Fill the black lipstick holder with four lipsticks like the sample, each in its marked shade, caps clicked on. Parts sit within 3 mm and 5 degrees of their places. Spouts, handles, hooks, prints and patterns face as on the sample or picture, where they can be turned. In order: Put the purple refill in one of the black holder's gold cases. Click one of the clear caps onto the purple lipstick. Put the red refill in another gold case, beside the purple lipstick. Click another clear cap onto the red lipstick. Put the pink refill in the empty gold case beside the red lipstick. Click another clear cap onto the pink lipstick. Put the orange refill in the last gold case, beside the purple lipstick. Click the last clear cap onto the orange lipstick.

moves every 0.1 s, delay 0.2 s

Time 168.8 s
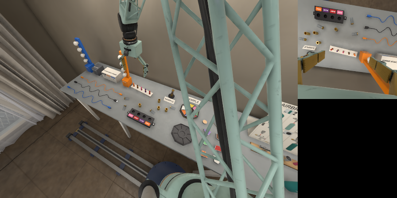C554 R469632409500600500411500545176e508481319

hold
B500496503
B500485510
B500470519
B499457527
B498448533
B497444535
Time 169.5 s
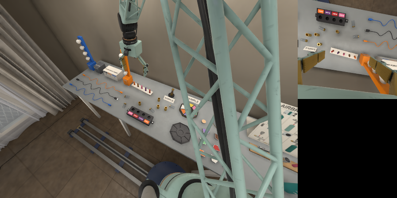C554 R470632409500600499411501545176e507481321

B496445535
B495451531
B495462525
B496475516
B498490507
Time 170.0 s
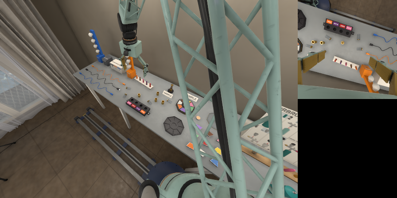C554 R469632409500600500411500545176e507481321

hold
hold
hold
hold
hold
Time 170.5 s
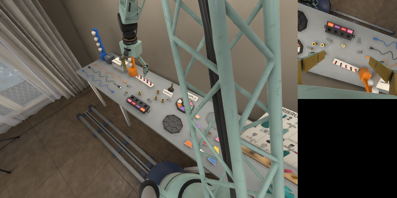C554 R469632409500600500411500545176e508481319

R505505505500497500460
R510510512500493500460
R519520522500487500460
R525526530500482500500
R529531535501480500460
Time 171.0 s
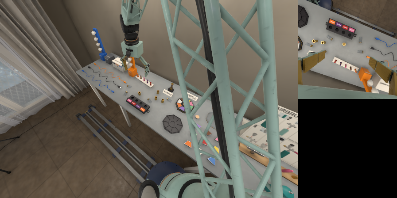C554 R472635413500600500408500538171e508483321

R531532536501479500460
R530532535501479500460
R530535535502480500460
R524540528502483500460
R518543521502488500460
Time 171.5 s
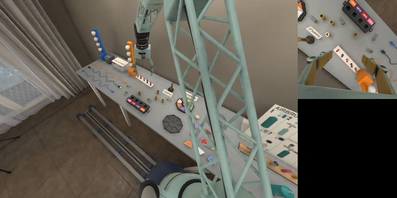C554 R488651431500600498400500501120e514498337

R509537512502494500460
R503523504503498500460
R500509500503500499460
R499503499502500499500
R499500500
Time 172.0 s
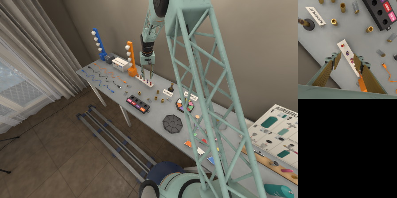C554 R494669438500600499401499485048e518511349

hold
R500501500
R500507500
R500514501
R499522501
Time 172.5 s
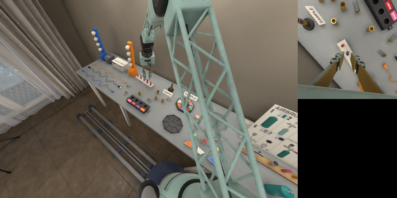C554 R494669438500600500401500485030e517511349

R499523501
R500517500
R500511500
R500504500
hold
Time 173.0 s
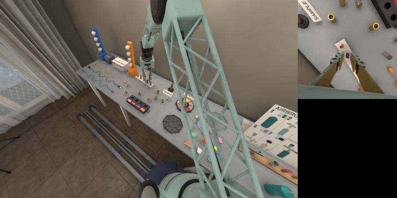C554 R494679438500600500401500485030e516517352

hold
hold
hold
R500500500500500500470
hold
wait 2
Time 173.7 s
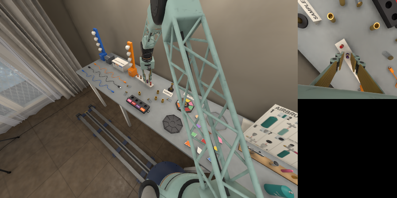C554 R494680439500600500401500485030e516517352

hold
hold
R500495500
R500487500
R500474499
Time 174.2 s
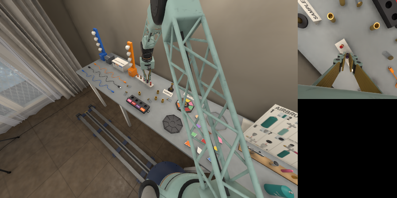C554 R494680439500600500401500485013e516517352

R501464498
R503462491
R508468481
R512480470
R516491459
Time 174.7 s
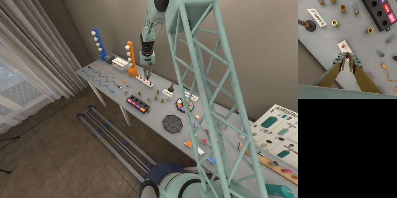C554 R495664436500600501401500485013e518508346

R518499453
R520501451
R520501451
R520501451
R519501452
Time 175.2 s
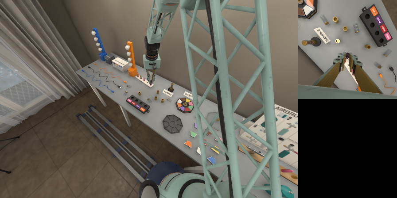C554 R504661413500600502401500485013e523491334

R519501452
R516507459
R512516470
R507522482
R503520492
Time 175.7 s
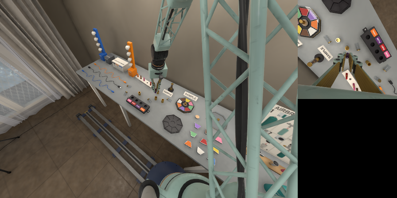C554 R513663390500600502401500485013e527480324

R501513499
hold
hold
hold
hold
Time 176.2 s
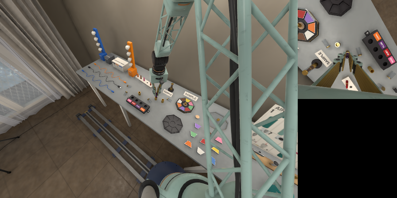C554 R515670386500600500401500485013e527484328

R500503500
R500507501
R500510501
R500511501
R500511500
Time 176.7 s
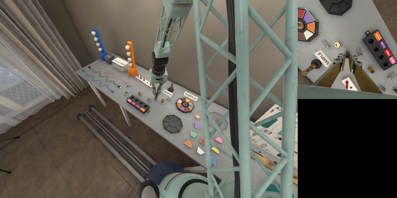C554 R515672387500600500401500485013e527484329

R500513500
R500515500
R500516500
R500511500
hold
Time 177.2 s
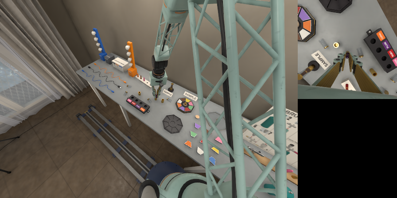C554 R515677387500600500401500485014e526488332

hold
R501502500
R500493500
R495479497500499500500
R486468494500497500500
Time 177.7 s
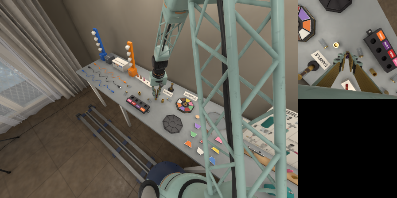C554 R515677387500600500401500485013e526488332

R474474488499494500500
R464487484499492500500
R457496481499491500500
R455497479499490500500
R456498480499490501500
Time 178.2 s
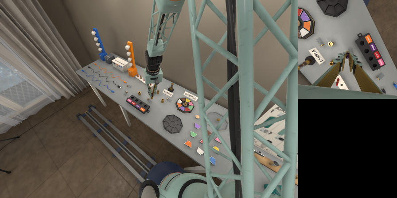C554 R503666381501600500403501476013e521480323

R459499482499491501500
R468501486499493502500
R479504491499495502500
R490508496
R497511499
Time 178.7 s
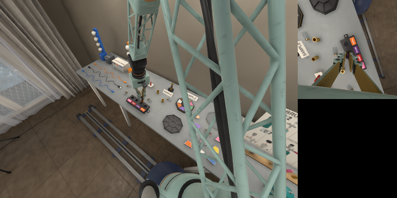C554 R482666372501600500408501461013e507480317

R501508500
hold
R500499500
hold
hold
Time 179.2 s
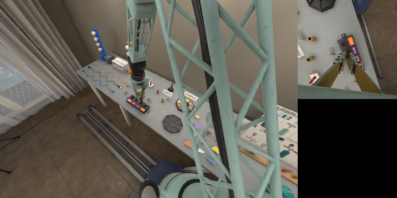C554 R481669371500600500408500460013e505482319

hold
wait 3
R499503501
R499506501501500500500
R499510501
R500511500
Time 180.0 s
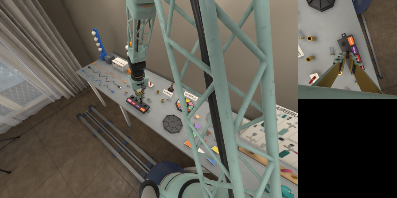C554 R480670372500600500408500460013e505482319

R500512500
R500511499
R500506500
R500502500
hold
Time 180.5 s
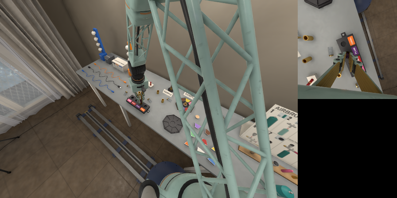C554 R480675372500600500408500460013e503486322

hold
R500502500500500500520
hold
hold
R500501500
hold
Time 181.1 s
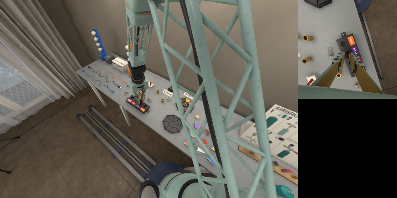C554 R480676372500600500408500460028e503486322

hold
R500495500
R500485500
R501473500499500500500
R501463502498500499500
R504467506493498497500
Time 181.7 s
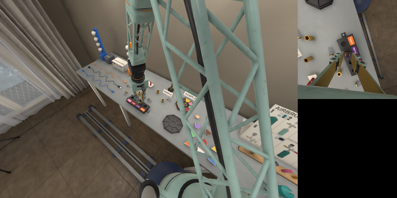C554 R480671372500600500408500460034e504484321

R509480511486496493500
R513497517481495491500
R514506518479494489500
R514510518479493489500
R514513518479494488500
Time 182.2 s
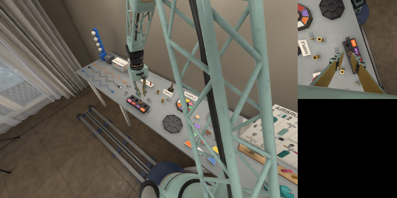C554 R484660377509598481411500455034e506484322

R515513516480494488500
R514514515482494488500
R514518512484494488500
R515527507485495489500
R514531501489496491500
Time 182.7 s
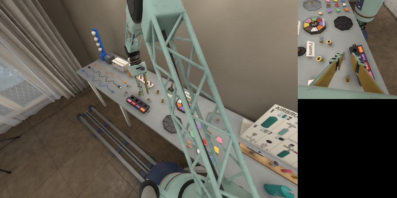C554 R492665386531582451416499446034e499514344

R510527496494497495500
R505517495
R502508497
hold
hold
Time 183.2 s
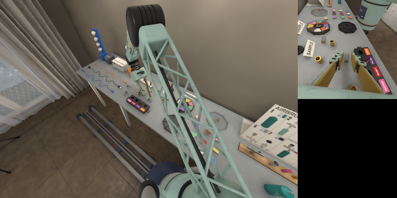C554 R497677385541570442418499442034e495536355

hold
R502506498
R503512495
R505517493
R505516493500499500500
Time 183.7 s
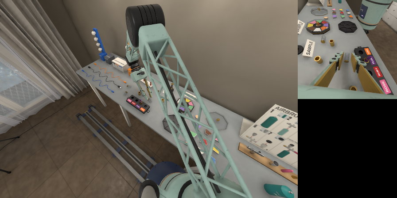C554 R497679385541571443419500442034e494536355

R504513495
R502507497
R501503499
hold
hold
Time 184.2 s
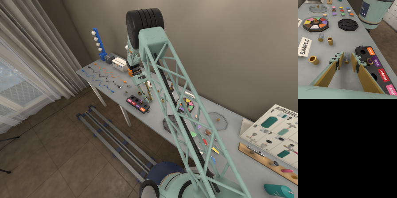C554 R499685382542571443419500441034e494539356

hold
R500500500500500500466
hold
hold
hold
hold
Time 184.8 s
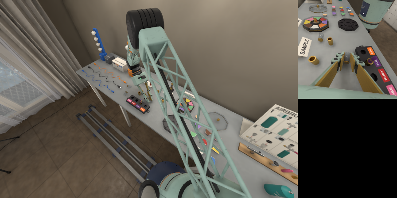C554 R499685382541571443419500441023e494539356

hold
R500495500
R500486500
R500480499500499504500
R499481499498498511500
R498485498496496519500
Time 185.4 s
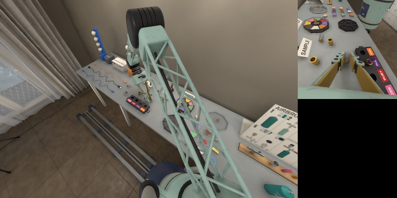C554 R499683382542571443419500441023e494537355

R496487497493494527500
R495487496493493533500
R495488497495492536500
R495488496498491537500
R494488496501491536500
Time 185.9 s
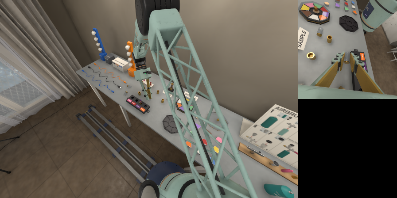C554 R497675381520578440432467434023e506524353

R494488496504491535500
R493488496507491534500
R493488495509491532500
R492488495511491531500
R492489495513491529500
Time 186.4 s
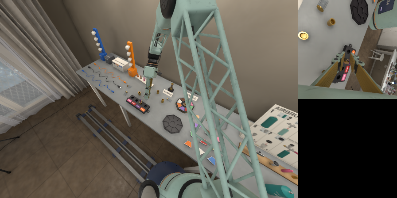C554 R494669378481580443477440423023e525512351

R491488495515491527500
R491488495517491524500
R491487495519491522500
R491488495520492520500
R491488496520492517500
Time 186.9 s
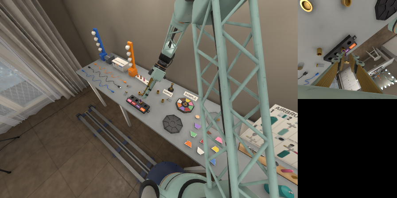C554 R489663376451576457519461410023e538501345

R492493496517493513500
R494501497512495508500
R496510499506497505500
R498515500
R500513500
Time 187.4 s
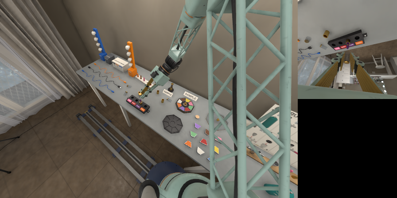C554 R485659373436572473537498407023e543494340

hold
hold
R500500500
hold
hold
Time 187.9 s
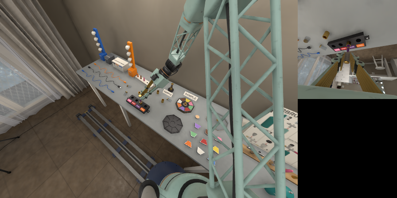C554 R485663373435571473538500408023e543498343

R500504499
R500509499
R500514500
R500515500
R500515500
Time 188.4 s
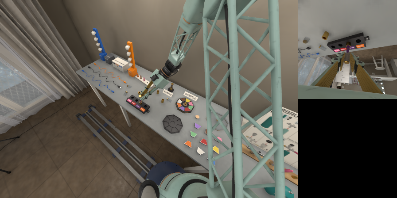C554 R485665373435571473538500408023e543499344

R500513500500500500500
R500512500
R500514500
R497514500
R497513499
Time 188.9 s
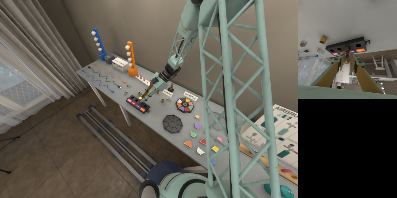C554 R485672373434570473539500408023e543505348

R498511499
R498509499
R499502499
R500494500
R500492500
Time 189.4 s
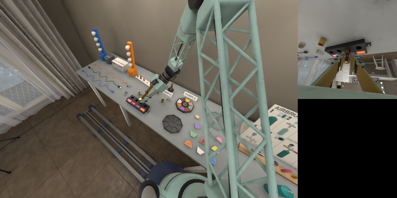C554 R485675373433569472539500408023e544508351

hold
hold
hold
R501504500
R500509500
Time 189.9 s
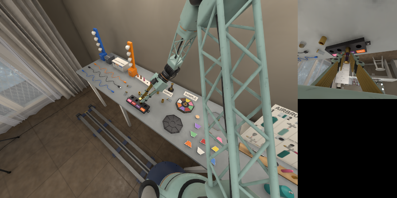C554 R485673373435571473539500408023e543505348

R500508500
R500503500
hold
hold
R500503500500500499511
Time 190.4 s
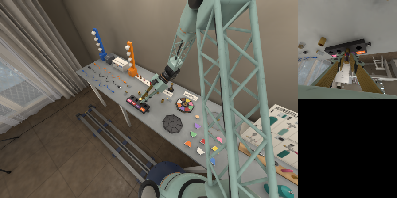C554 R485675373434570472539500408023e543507350

hold
hold
hold
R502494501
R506485503
